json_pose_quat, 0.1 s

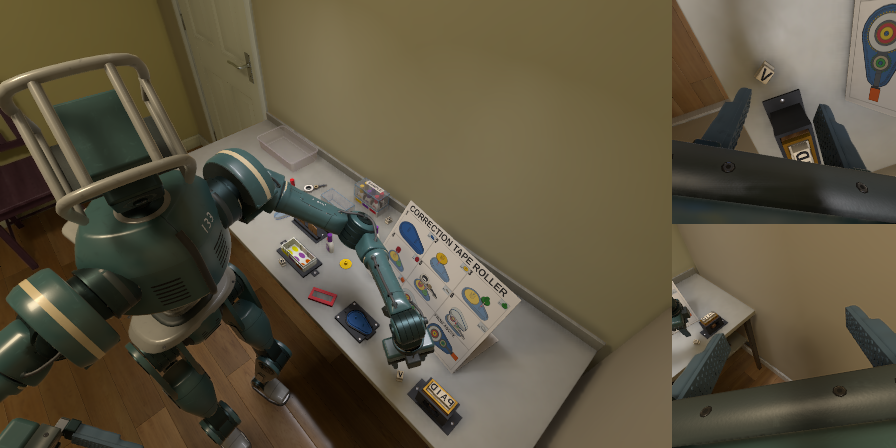R 398 -308 553, 83 38 -40, 49 -85 21, 110. L 547 214 112, 8 15 -98, 68 72 17, 60. Base. Camera 617 -203 1020, -39 56 -73, 82 57 0
{"right": {"position": [0.398, -0.308, 0.553], "rotation": [0.051, -0.792, -0.272, -0.544], "gripper": 0.110}, "left": {"position": [0.547, 0.214, 0.112], "rotation": [0.011, 0.367, 0.926, 0.087], "gripper": 0.060}, "base": [0.000, 0.000, 0.000]}

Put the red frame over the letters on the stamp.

{"left": {"position": [0.523, 0.220, 0.106], "rotation": [0.010, 0.439, 0.892, 0.106]}}
